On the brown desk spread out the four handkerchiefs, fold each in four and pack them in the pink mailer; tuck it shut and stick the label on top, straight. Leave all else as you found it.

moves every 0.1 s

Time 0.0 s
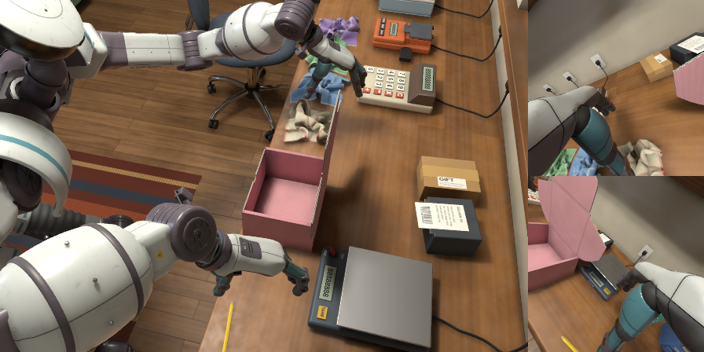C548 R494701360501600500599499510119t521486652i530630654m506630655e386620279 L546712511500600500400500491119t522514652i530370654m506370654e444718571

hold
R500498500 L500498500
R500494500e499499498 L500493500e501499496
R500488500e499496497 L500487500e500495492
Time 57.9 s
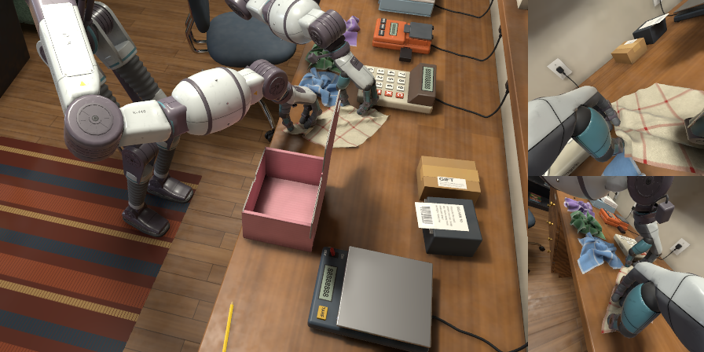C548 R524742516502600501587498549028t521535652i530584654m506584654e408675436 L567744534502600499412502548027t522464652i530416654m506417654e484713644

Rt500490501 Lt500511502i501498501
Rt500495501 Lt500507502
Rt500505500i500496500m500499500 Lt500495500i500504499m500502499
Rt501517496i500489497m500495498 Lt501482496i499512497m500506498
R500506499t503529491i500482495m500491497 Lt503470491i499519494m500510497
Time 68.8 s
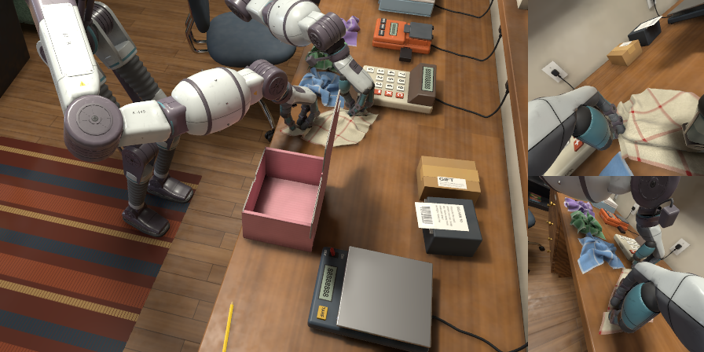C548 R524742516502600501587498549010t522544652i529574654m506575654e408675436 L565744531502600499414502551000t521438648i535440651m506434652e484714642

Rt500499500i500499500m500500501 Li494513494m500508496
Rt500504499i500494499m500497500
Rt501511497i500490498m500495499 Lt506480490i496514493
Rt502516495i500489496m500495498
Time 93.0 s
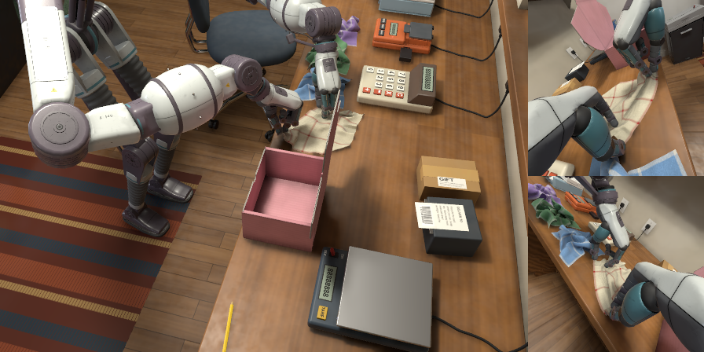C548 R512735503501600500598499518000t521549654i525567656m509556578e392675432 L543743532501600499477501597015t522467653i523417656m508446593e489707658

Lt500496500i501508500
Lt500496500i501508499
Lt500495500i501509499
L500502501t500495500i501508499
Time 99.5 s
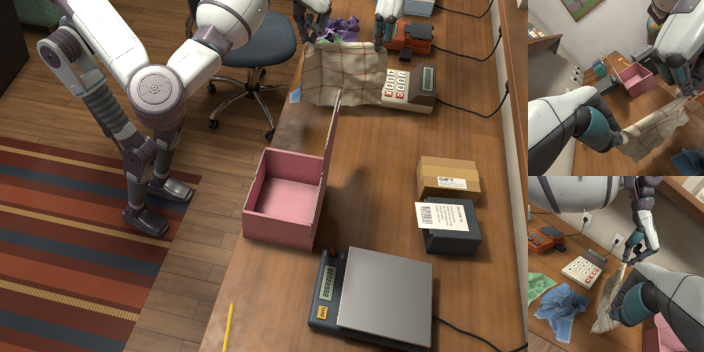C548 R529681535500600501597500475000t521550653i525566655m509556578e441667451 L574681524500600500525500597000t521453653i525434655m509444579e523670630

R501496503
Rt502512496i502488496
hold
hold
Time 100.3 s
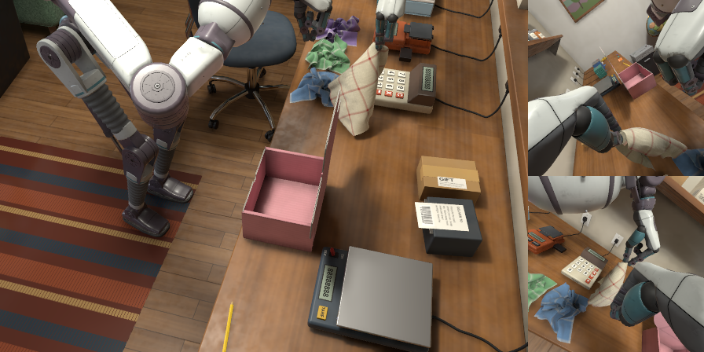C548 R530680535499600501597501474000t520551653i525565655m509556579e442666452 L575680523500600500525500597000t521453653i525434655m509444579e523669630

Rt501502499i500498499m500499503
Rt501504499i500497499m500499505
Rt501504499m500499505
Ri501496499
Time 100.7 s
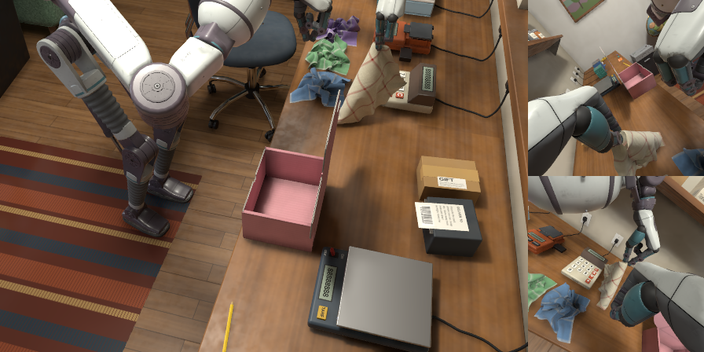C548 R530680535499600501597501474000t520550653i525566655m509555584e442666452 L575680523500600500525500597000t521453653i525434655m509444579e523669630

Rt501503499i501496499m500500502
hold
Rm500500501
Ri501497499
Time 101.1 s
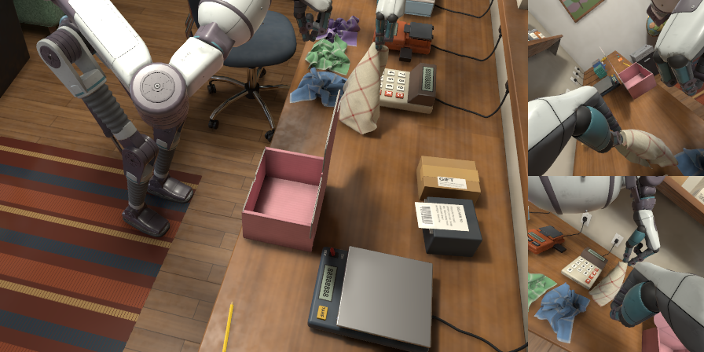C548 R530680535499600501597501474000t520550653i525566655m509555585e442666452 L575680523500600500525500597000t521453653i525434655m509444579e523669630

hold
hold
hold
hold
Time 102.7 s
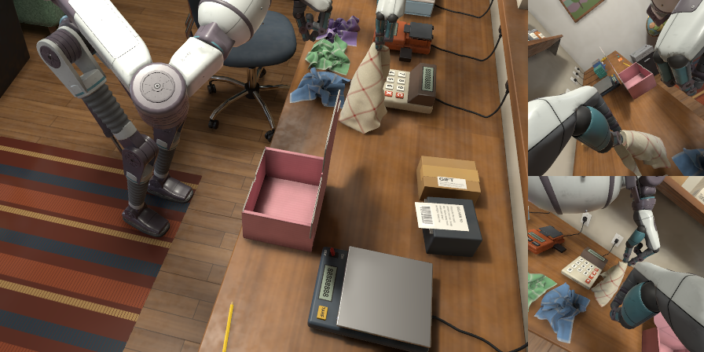C548 R530680535499600501597501474000t520550652i526566655m509555585e442666452 L575680523500600500525500597000t521453653i525434655m509444579e523669630

hold
hold
hold
hold
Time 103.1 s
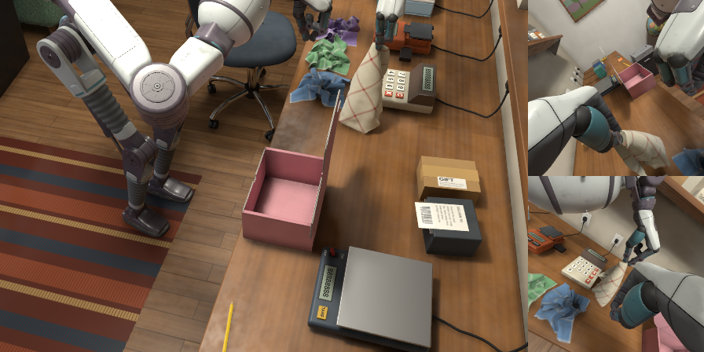C548 R530680535499600501597501474000t520550652i526566655m509555585e442666452 L575680523500600500525500597000t521453653i525434655m509444579e523669630

hold
hold
hold
hold
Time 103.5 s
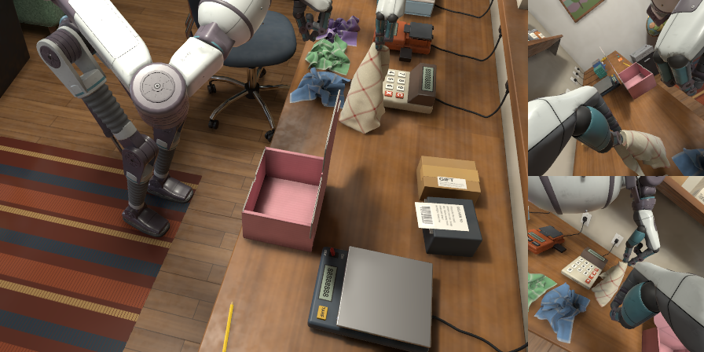C548 R530680535499600501597501474000t520550652i526566655m509555585e442666452 L575680523500600500525500597000t521453653i525434655m509444579e523669630

hold
hold
Rt501503499
hold
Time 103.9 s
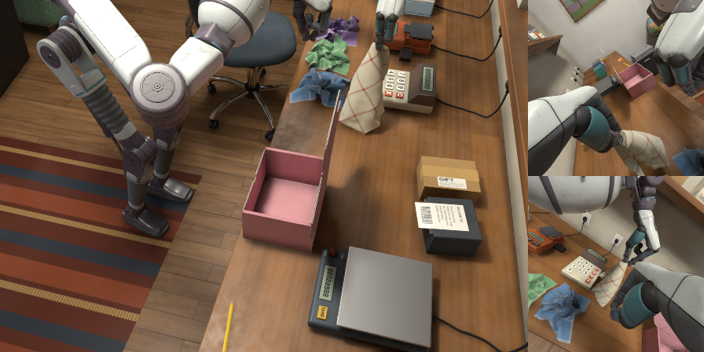C548 R530680535499600501597501474000t521550652i526566655m509555585e442666452 L575680523500600500525500597000t521453653i525434655m509444579e523669630

hold
hold
hold
hold
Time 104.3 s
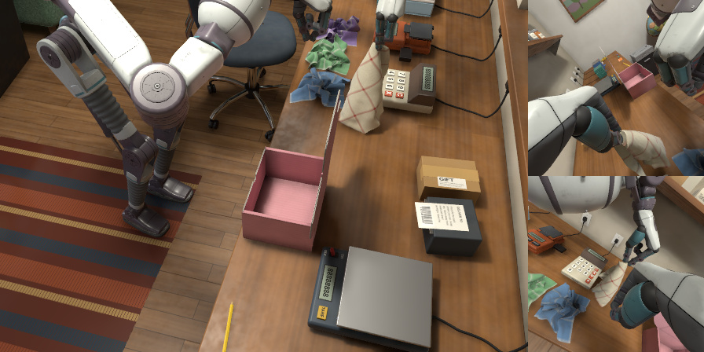C548 R530680535499600501597501474000t521550652i526566655m509555585e442666452 L575680523500600500525500597000t521453653i525434655m509444579e523669630

hold
hold
hold
hold
hold
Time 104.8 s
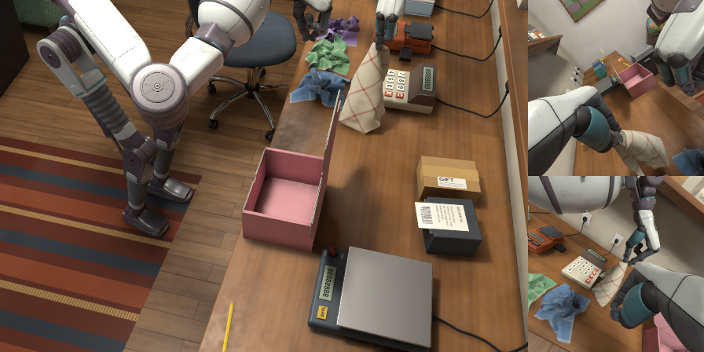C548 R530680535499600501597501474000t521550652i526566655m509555585e442666452 L575680523500600500525500597000t521453653i525434655m509444579e523669630

hold
hold
hold
hold
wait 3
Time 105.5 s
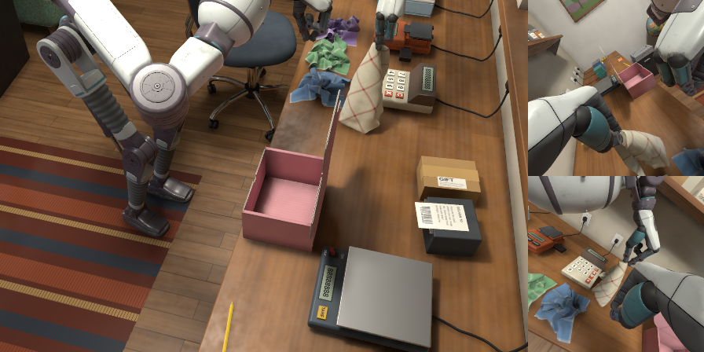C548 R530680535499600501597501474000t521550652i526566655m509555585e442666452 L575680523500600500525500597000t521453653i525434655m509444579e523669630

hold
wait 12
R499500498t500499500i500501501m500500501 L500498500
R497500496t500487501i498512502m500500504 L499496500500499500500
R493500492t500474501i497525502m500500506 L498493500500498500500
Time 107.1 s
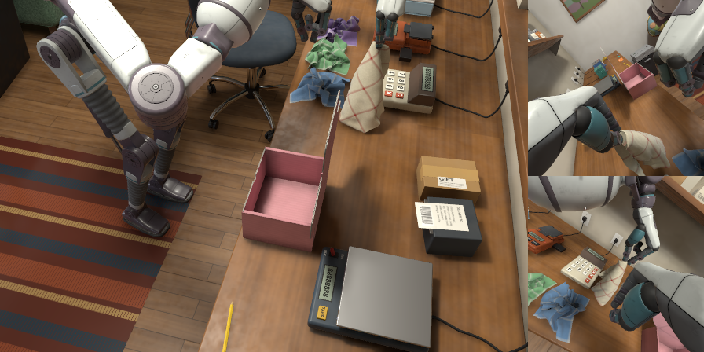C548 R529680534499600501597501474000t521543653i525572657m509555588e442666452 L575679523500600500524500597000t521453653i525434655m509444579e524669630

R490501488500499499500t500474500i497524499m500500506 L496491501500497500500
R487502483500498499500i497522499 L494487501500495500500
R484502480500498500500i498512497 L492485502501494501500
R481503477500498500500t501498500i500503498e474497479 L489483502500493501500
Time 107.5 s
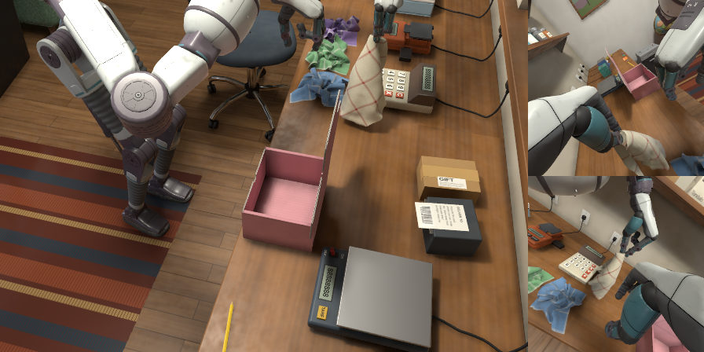C548 R523681527500600500597500477034t520521652i521597656m509555593e434667446 L572673524500600500517500599000t521453653i525434655m509444579e524668632

R479505476500498500500t501500501i500498499e470497478 L487483503500493500500
R479507476500498500500i500498499e468498479 L485485504500493500500
R480507476500498500500t500501500 L484485504500493500500
R480507476500498501500t500501500i500499500 L483488504500492501500
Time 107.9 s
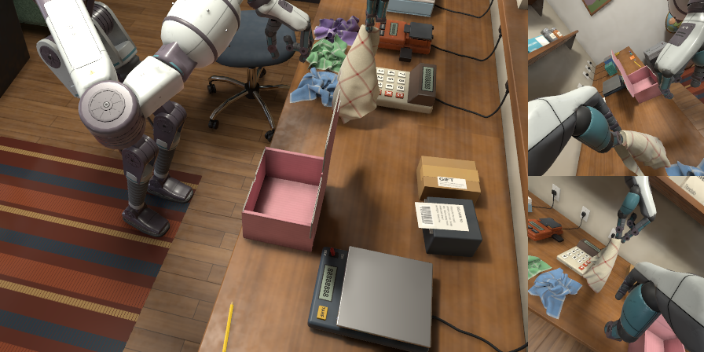C548 R514684517501600500598499480032t521522653i522594655m509555593e420666437 L565667526500600500506500600000t521453653i525434655m509444579e523669635

R480508476500498501500t500501500i500499500 L483490504500492500500
R480509477500498500500 L482493504500493500500
R480509477500498500500 L480496505500493501500
R480509478500497500500 L479498506500491501500
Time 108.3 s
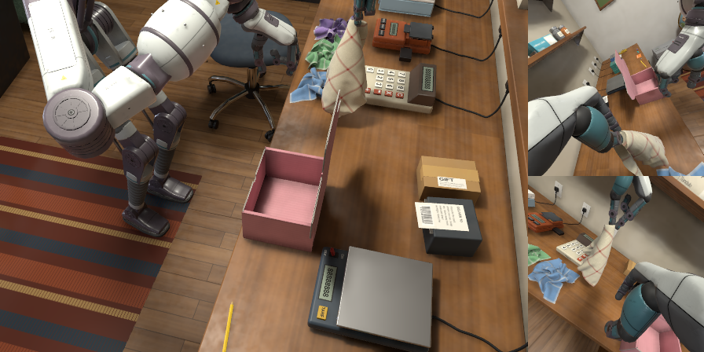C548 R505687507501600500599499483031t521522653i522593655m509555593e405665430 L557664528500600500495500600000t521453653i525434655m509444579e522671640

R481510478500497500500 L478499506500489500500
R481512479500496500500e462490486 L475500506501488500500
R481514479500496500500 L472500507501487501500
R480516479500496500500 L470500508500487501500
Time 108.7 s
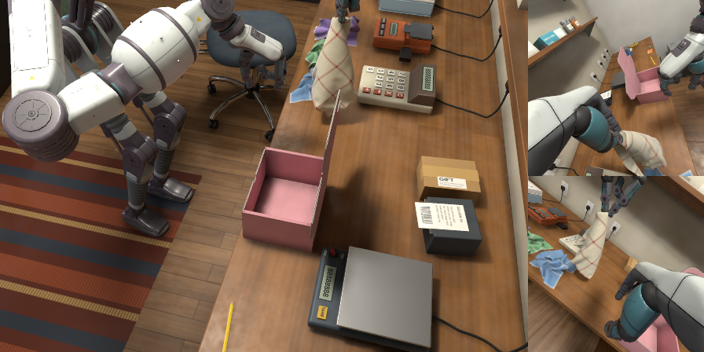C548 R497693498501600500599499489031t521522653i522593655m509555593e389662425 L547664531499600500476499597000t521453653i525434655m509444579e520674645

R481517480500497501500 L468501509500487500500
R483516482500497500500 L469501509500488500500
R484515484500497500500 L471502508501490500500
R487514486500497500500 L475502507501492501500
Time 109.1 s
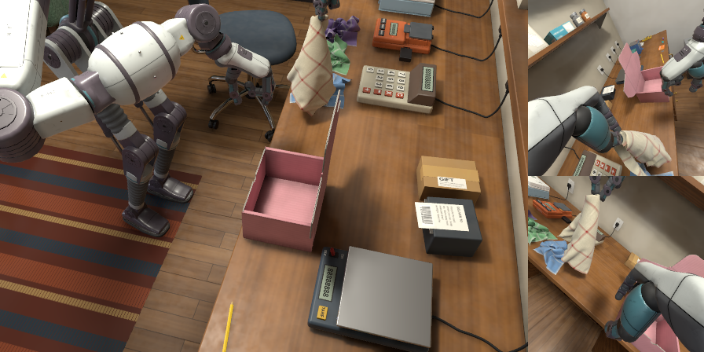C548 R490699491501600499600499493031t521522653i522593655m509555593e374659422 L534665535500600500461500592000t521453653i525434655m509444579e517677650

R490511489 L480501505500493501500
R494508493500499500500 L487501504500495500500
R496505496 L492500502501497500500
L496501501
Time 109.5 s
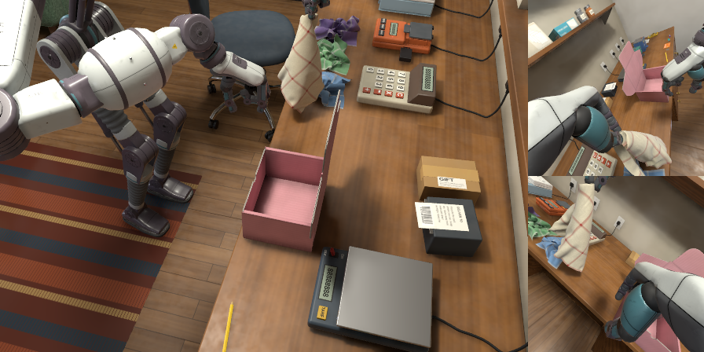C548 R487702488501600499600499495031t521522653i522593655m509555593e368657421 L529665536499600500455499589000t521453653i525434655m509444579e516679651

hold
hold
hold
hold
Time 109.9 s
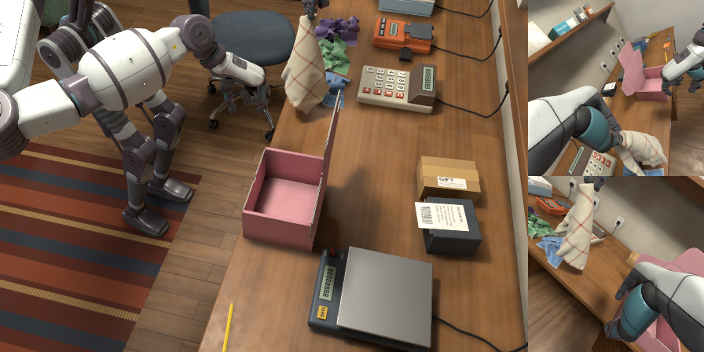C548 R487702488501600499600499495031t521522653i522593655m509555593e367657421 L528665536499600501455499589000t521453653i525434655m509444579e516679651

hold
hold
hold
hold
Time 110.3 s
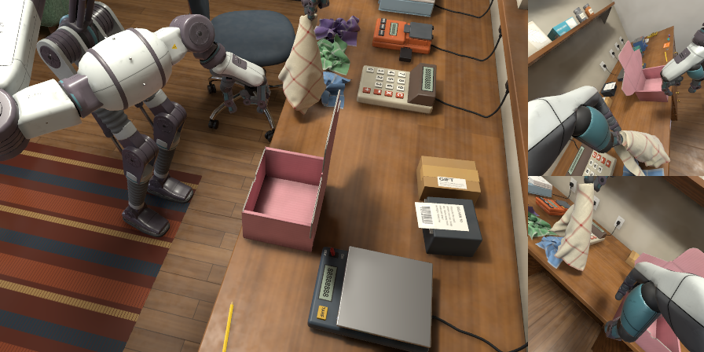C548 R487702488501600499600499495031t521522653i522593655m509555593e368657421 L528665536499600501455499589000t521453653i525434655m509444579e516679651

hold
hold
hold
hold
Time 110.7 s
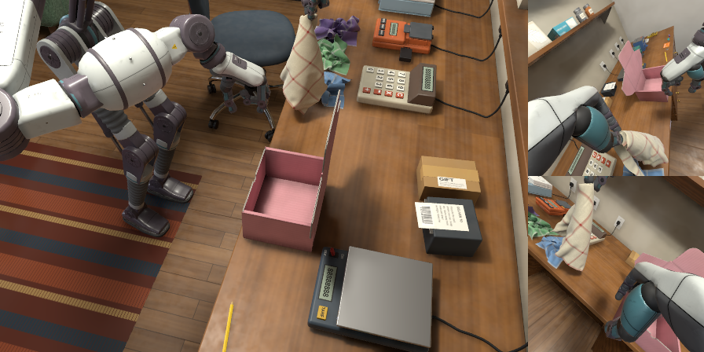C548 R487702488501600499600499495031t521522653i522593655m509555593e368657421 L528665536499600501455499589000t521453653i525434655m509444579e516679651

hold
hold
hold
hold
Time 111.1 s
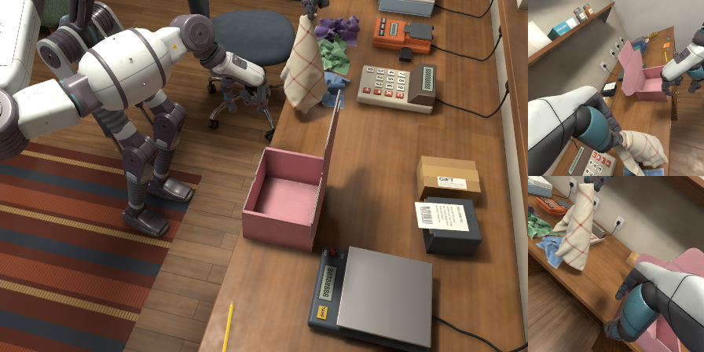C548 R487702488501600499600499495031t521522653i522593655m509555593e368657421 L528665536499600501455499589000t521453653i525434655m509444579e516679651

hold
hold
hold
hold
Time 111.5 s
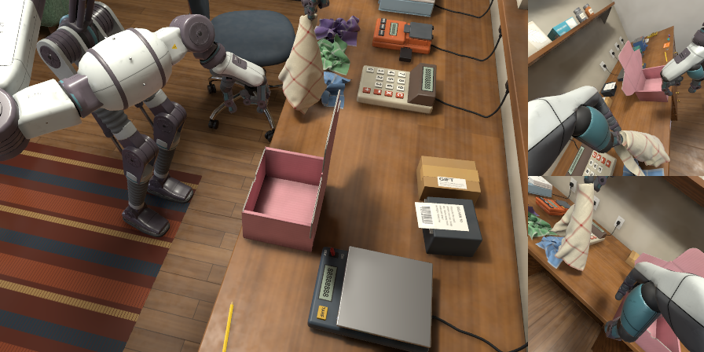C548 R487702488501600499600499495031t521522653i522593655m509555593e368657421 L528665536499600501455499589000t521453653i525434655m509444579e516679651

hold
hold
hold
hold
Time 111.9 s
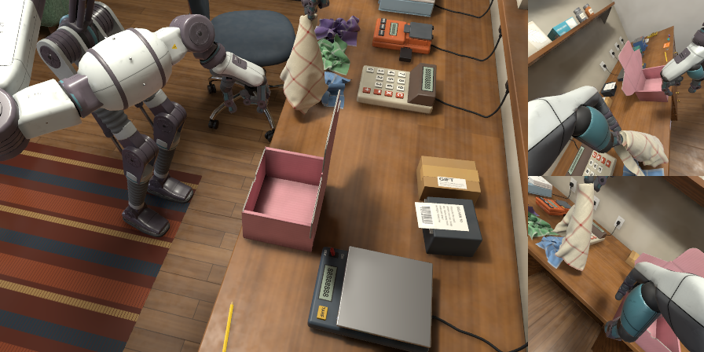C548 R487702488501600499600499495031t521522653i522593655m509555593e368657421 L528665536499600501455499589000t521453653i525434655m509444579e516679651

hold
hold
hold
hold
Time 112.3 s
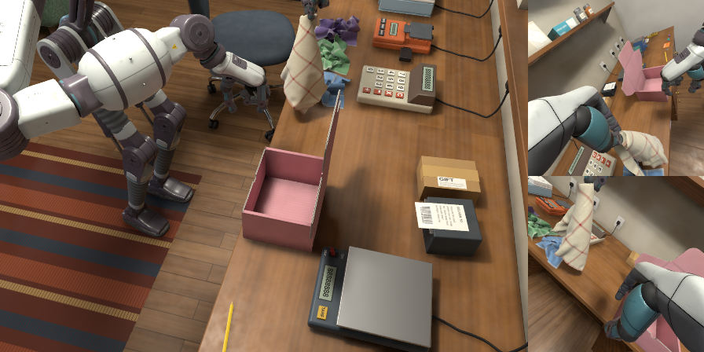C548 R487702488501600499600499495031t521522653i522593655m509555593e368657421 L528665536499600501455499589000t521453653i525434655m509444579e516679651

hold
hold
hold
hold
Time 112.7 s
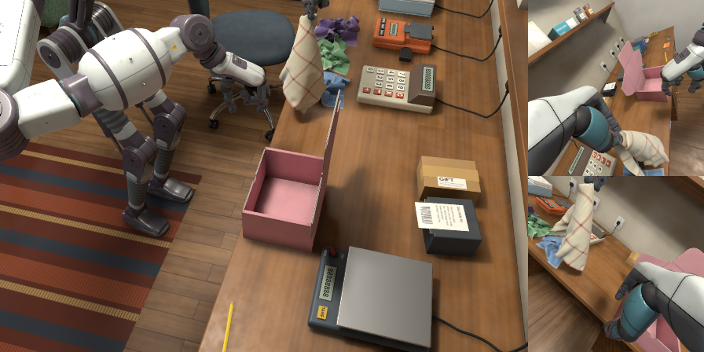C548 R487702488501600499600499495031t521522653i522593655m509555593e368657421 L528665536499600501455499589000t521453653i525434655m509444579e516679651

hold
hold
L500499505
L501500511
L502500519499500499500
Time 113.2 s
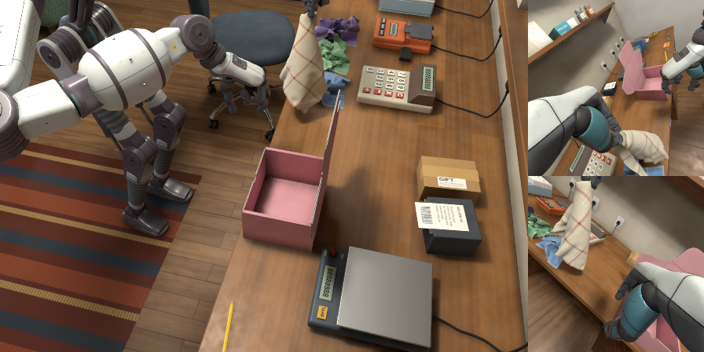C548 R487702488501600499600499495031t521522653i522593655m509555593e368657421 L529665539500600501455499589000t521453653i525434655m509444579e515679653

L503500523
L503501520
L504503511
L507509497500502500500
